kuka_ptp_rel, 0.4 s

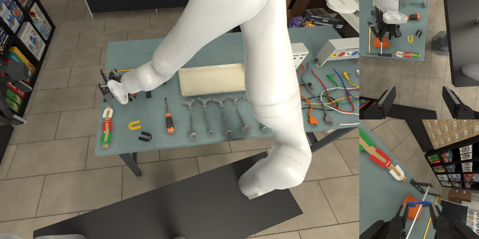R joints 35 35 -5 111 -11 -13 96, 567 66 159, 58 45 -68, 61 32 73, 42. L joints 33 -4 24 97 -5 81 90, 378 259 385, 10 -13 -99, -99 12 -11, 85. Camera 8 -21 750, 49 -16 -86, -32 -95 0

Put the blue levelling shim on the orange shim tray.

R: PTP_REL {A1 20.72, A2 3.61, A3 20.41, A4 1.42, A5 -8.25, A6 -2.94, A7 9.68}
R: GRIP(32.2)
